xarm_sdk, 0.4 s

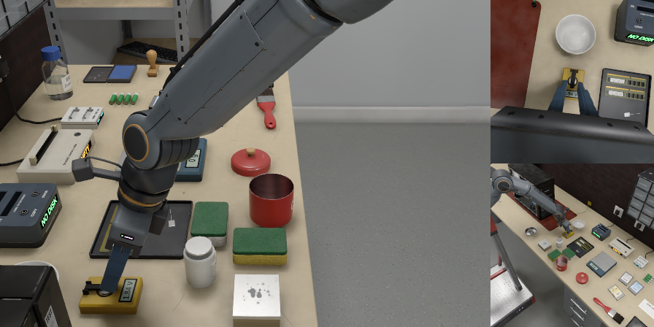R 299 672 56, 0 38 -93, 100 0 1, 27. Camera -253 445 639, 83 2 -56, 2 -100 -1
arm.set_servo_cartesian([298.8, 671.8, 56.1, 179.7, -22.2, 90.3])
arm.set_gripper_position(177)

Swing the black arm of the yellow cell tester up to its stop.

arm.set_servo_cartesian([298.5, 673.9, 38.8, 179.6, -22.4, 90.4])
arm.set_gripper_position(157)
